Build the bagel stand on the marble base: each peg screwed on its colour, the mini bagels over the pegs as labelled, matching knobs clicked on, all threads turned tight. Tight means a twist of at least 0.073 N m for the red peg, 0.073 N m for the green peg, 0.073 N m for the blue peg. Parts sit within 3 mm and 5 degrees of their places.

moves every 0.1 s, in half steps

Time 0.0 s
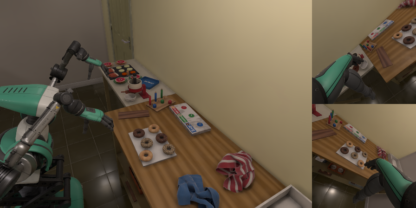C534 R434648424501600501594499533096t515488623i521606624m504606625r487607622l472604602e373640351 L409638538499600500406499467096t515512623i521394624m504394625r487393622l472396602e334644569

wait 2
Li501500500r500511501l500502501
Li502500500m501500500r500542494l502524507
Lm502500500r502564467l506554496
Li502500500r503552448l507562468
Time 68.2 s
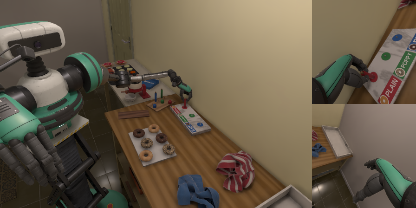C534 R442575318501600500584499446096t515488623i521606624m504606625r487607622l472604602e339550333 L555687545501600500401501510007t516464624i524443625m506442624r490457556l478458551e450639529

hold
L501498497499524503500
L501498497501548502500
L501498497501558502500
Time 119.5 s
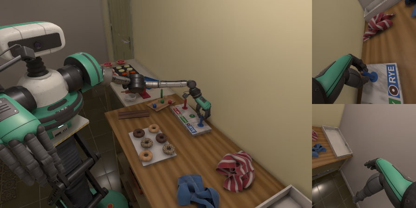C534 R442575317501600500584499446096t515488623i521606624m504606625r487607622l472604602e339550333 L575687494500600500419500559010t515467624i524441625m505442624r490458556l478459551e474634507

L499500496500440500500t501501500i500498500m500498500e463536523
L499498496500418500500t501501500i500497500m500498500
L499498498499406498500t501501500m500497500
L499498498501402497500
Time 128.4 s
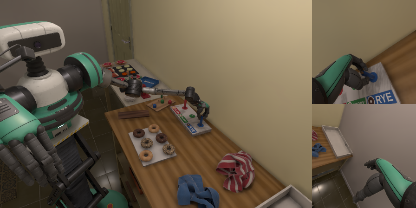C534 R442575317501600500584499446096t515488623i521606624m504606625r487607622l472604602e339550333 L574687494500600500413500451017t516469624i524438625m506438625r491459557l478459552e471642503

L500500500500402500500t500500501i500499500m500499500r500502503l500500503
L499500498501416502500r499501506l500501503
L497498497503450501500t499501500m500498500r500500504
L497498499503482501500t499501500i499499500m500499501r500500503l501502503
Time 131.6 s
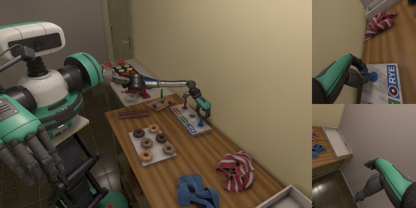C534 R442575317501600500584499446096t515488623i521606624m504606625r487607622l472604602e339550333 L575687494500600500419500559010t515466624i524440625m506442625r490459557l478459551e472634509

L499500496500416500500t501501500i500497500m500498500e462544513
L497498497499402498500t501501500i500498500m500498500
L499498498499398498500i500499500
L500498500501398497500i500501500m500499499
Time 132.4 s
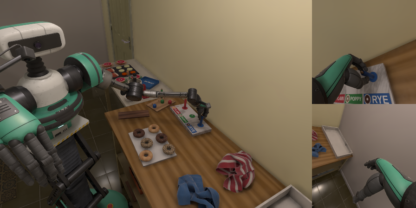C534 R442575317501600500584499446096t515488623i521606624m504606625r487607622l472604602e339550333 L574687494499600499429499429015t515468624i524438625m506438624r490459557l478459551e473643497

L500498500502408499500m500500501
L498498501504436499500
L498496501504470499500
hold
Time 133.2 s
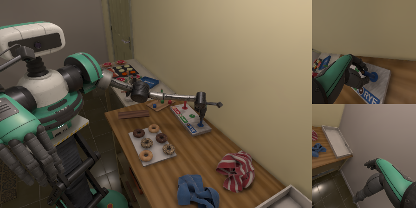C534 R442575317501600500584499446096t515488623i521606624m504606625r487607622l472604602e339550333 L574687494500600500468500405015t515468624i524438625m506438625r490459557l478459551e481635483

L499498498500502500500t500496500i500503500m500505500
L500498500r500500508
L500500500500506500500i500501500m500501499
L500500500500528500500t501490496i499504498m500504497r500499499l500500499
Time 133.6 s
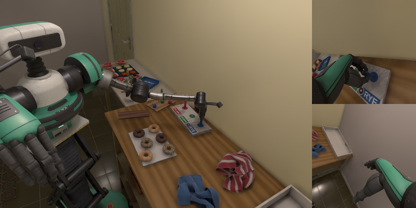C534 R442575317501600500584499446096t515488623i521606624m504606625r487607622l472604602e339550333 L574687494500600500466500406010t515466624i524439625m506442626r490460566l479461559e480635484

L500500500500554500500t502481493i498508497m500508496r500500497l500500497
L500498500500576500500t501483493
L502496499500588500500t501487495i499507498m500507497r500500497l501500497
L502496499500592500500t500488496m500506497r500500497
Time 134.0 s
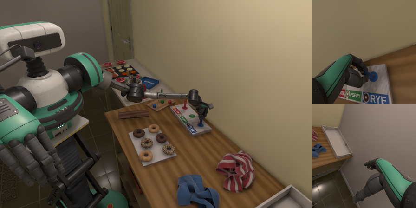C534 R442575317501600500584499446096t515488623i521606624m504606625r487607622l472604602e339551333 L574687494500600500425500434008t516464623i523440625m506442625r490460563l479461556e472644498

L501498497500594500500l501499498
L501498497500594500500i499506498r500500497l500500498
L501498497501592502500m500505498l500500498
L501498497501592502500t499485495i498507498m500506498r500499497l500500498
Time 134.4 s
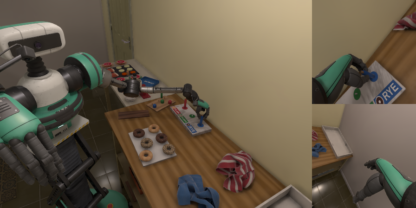C534 R442575318501600500584499446096t515488623i521606624m504606625r487607622l472604602e339551333 L574687495499600501400499495007t517464624i524440625m506444624r490460559l479461554e467643509

L503498495500592500500t499483493i498509497m500506497l500499498
L501500497499592503500t498481492i498510496m500506497
L501500497499588503500t497481492m500504497r499499498l500499499
L501498496500558500500t495482493i499511496l500499499
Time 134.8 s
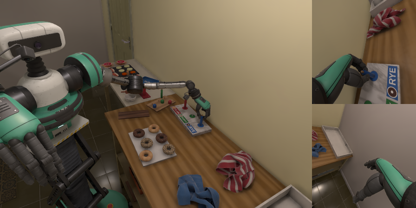C534 R442575318501600500584499446096t515488623i521606624m504606625r487607622l472604602e339551333 L575687495500600500418499557005t521463623i523439625m506447623r490459557l479459552e473635507

L500498494500524500500i499512496m500502499
L498498494t493482493m500501500r500498499
hold
Lt494487495i498508498r500499500
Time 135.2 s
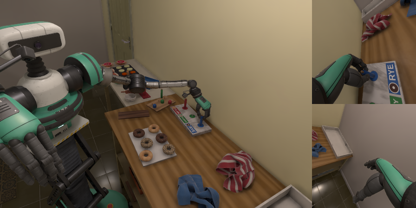C534 R442575318501600500584499446096t515488623i521606624m504606625r487607622l472604602e339550333 L575687494500600500424500565004t520462623i524439625m505447623r490457556l478459551e475634505

Lt498496498i499503499m500501499r500501500
L500494494t500501500i500499500m500500499
L498478494t500501500m500498500
L496458499498496501500t500501500i500498500
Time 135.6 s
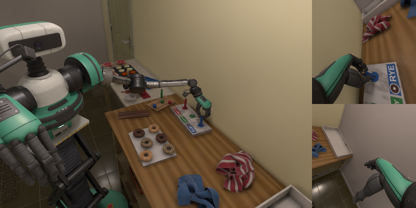C534 R442575317501600500584499446096t515488623i521606624m504606625r487607622l472604602e339550333 L575684494501600500424500565010t521466624i524438625m505444624r490458556l478459551e475633506

L486444515500482500500t500501500i500497500m500498500
L472440537500464500500t499505500i500494500m500493500r500501502l500501501
L454456564500452500500t497509500i500492500m501488501r500503503l501502503
L443474582498446501500t496508500i500495500m501489501r500501506l500502505
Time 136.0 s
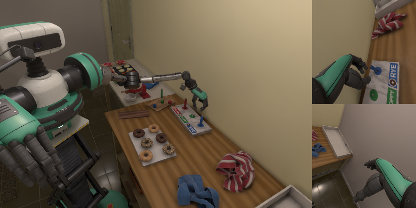C534 R442575317501600500584499446096t515488623i521606624m504606625r487607622l472604602e339550333 L568674504501600500409500542023t519472624i524431625m506436624r490460558l479460553e466635518

L437486590498444501500t496506500m501493501
L436490593498444501500r500501503
L436496593501444502500m500498501r500500502l501500502
L437498595501444502500t499501501r500500502
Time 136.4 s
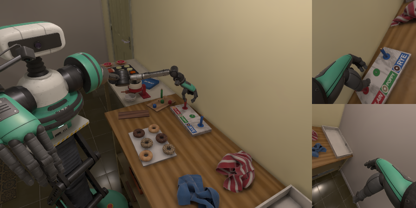C534 R442575317501600500584499446096t515488623i521606624m504606625r487607622l472604602e339551333 L555672523501600500400501503030t516476624i524430625m506431625r490460563l479461557e449637531

L435500597501442502500i499500500r500500502l501500502
L434502600501442502500t499500500r500500502l500500502
L434504600501442502500r500500502
L435506597501442502500l500500502
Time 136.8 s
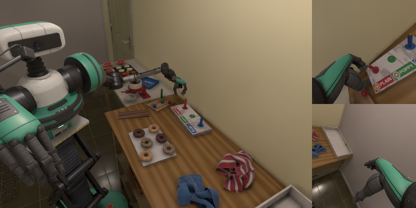C534 R442575317501600500584499446096t515488623i521606624m504606625r487607622l472604602e339551333 L542672543501600500407501462031t515476624i523430625m506430625r490460565l479461559e437643533

L435506595501442502500
L433508596501442502500
L433510598501442502500
L433514598501442502500e478506499
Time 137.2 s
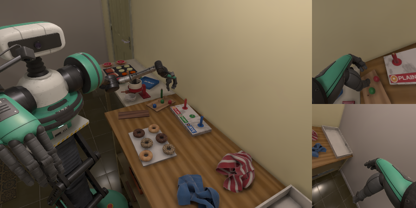C534 R442575317501600500584499446096t515488623i521606624m504606625r487607622l472604602e339551333 L529672564501600500431501428031t515476624i523430625m506430625r490460566l479461560e430647532

L435516597499442503500e484502501
L436520593501444502500e489502499
L444530580501454502500e492506496
L458534558501468502500
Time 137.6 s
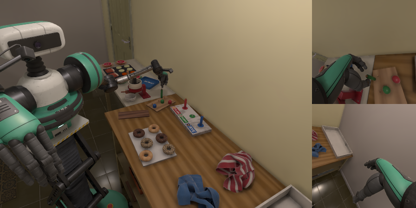C534 R442575317501600500584499446096t515488623i521606624m504606625r487607622l472604602e339550333 L517676581501600500460500408031t515476624i523430625m506430625r490460566l479461560e428647532

L475528532499482503500
hold
hold
hold
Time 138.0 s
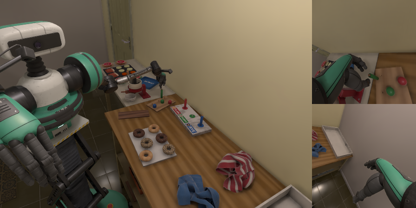C534 R442575317501600500584499446096t515488623i521606624m504606625r487607622l472604602e339550333 L515679584500600500465500406031t515476624i523430625m506430625r490460566l479461560e427648531

L501530502t500499500m500501500
L501558502t501493499i500503500m500504499r500499499l500500499
L501564502t500499500i500499500m500501500r500499500
L502548499t500492499i500503500m500504499r500500499l500500498
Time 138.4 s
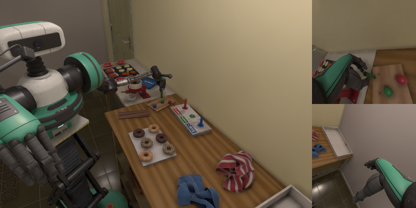C534 R442575317501600500584499446096t515488623i521606624m504606625r487607622l472604602e339550333 L515689584500600500465499406026t516473624i523431625m506433625r490459565l478461559e427650530

L500526500t499503500i500500501m500499500r500500501l500500501
Li500501500l500500501
Lt500505501
Lt500502501
Lt500499500i500502500m500502500
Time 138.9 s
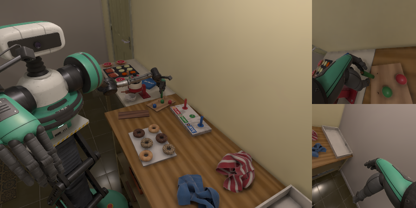C534 R442575317501600500584499446096t515488623i521606624m504606625r487607622l472604602e339550333 L515691584500600500465500406028t515475624i523432625m506432625r490460566l478461560e427651529

L501494497t500492500i500508500m500508500
L503490495t500493500i500506500m500505500
Lt501494499i500501499m500501499r500500499l501500499
L501496497t500499500i500501500m500501500r499500500l501500500
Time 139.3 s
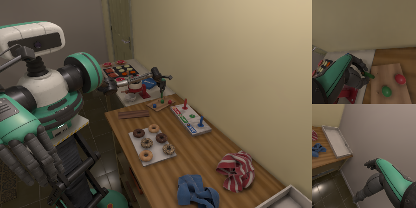C534 R442575317501600500584499446096t515488623i521606624m504606625r487607622l472604602e339550333 L515690583500600500465500406016t515468624i523438625m506437625r490460566l478461560e427651529

Lt500497500i500503500m500504500r499500500
Li500502501m500503501r500500501
Lt500496500i500504500m500504500
L500496500t500498500i500500499m500500499
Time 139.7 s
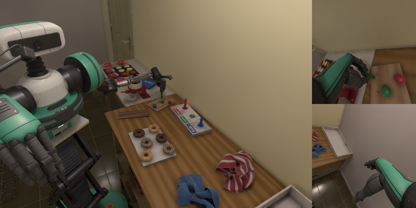C534 R442575317501600500584499446096t515488623i521606624m504606625r487607622l472604602e339550333 L515690583500600500465500406012t515466624i523440625m506439625r490460566l479461560e427651529

L500482500t500497499i500501499m500502499r500500497l500500498
L504464494m500501499l500500497
L522454472500498500500t500496499i500502501m500503500r500500497e515488508
L543454446500496500500i500502500r500500497l500499498e531488504
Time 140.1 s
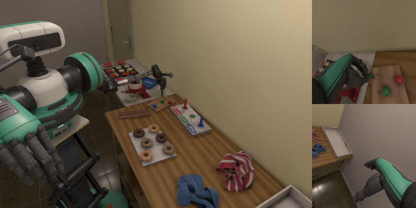C534 R442575317501600500584499446096t515488623i521606624m504606625r487607622l472604602e339550333 L517684581500600500465500406011t515465624i524440625m506439625r490460564l479461557e429650530

L558464426500494500500m500504499l500499498e544490498
L565472415500494500500t500495499i500502499m500504498r500499498e552490491
L568476412500494500500t500494498m500504498r500499498l500499498
L566478413500494500500t500493498m500504498r500499498
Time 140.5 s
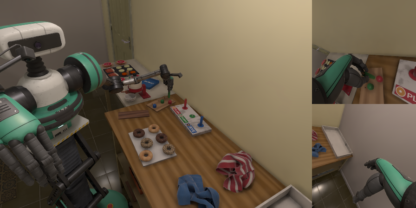C534 R442575317501600500584499446096t515488623i521606624m504606625r487607622l472604602e339550333 L530677564500600500469500405010t515465624i524442625m506440625r490459561l478460555e439647528

L566484413498494501500i499502500r500499498l500499498
L566486413498494501500m500505498r500499498
L566488415499494498500r500499498l501500498
L568490414499494498500
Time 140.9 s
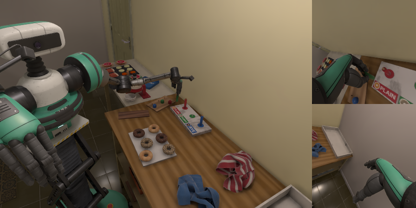C534 R442575317501600500584499446096t515488623i521606624m504606625r487607622l472604602e339550333 L542674548499600500473500404009t516465624i523442625m507440625r490458559l478459553e453644523

L568494412498494501500
L566498413498494501500
L564510413499494498500
L563522418499494498500
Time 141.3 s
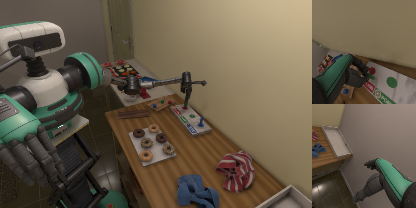C534 R442575317501600500584499446096t515488623i521606624m504606625r487607622l472604602e339550333 L558674528499600500479500402009t516465624i523442625m507440625r490458558l479459552e468640510

L549536437499496498500
L531542460499496498500
L513532481
hold
